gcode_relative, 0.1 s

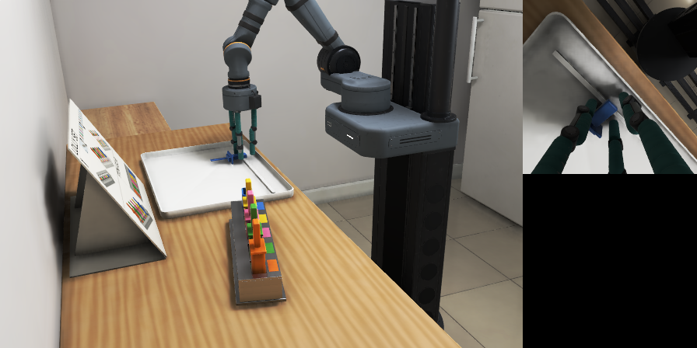R 377 -167 31, 0 0 -100, -100 0 0, 42. Base. Camera 770 1317 568, -27 -89 -37, -95 30 -4

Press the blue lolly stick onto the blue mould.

G91 G1 X-0.3 Y-0.3 Z-1.5
